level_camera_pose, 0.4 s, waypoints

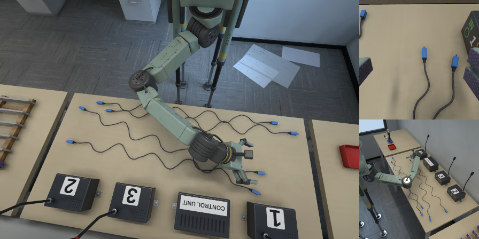R 255 618 73, 80 59 -13, -16 0 -99, 120. Base. Camera 1495, -2 93 38, 100 2 0
R564654268580559487484500401120 B500500500

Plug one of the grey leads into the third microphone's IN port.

R563658266580559487484500401075
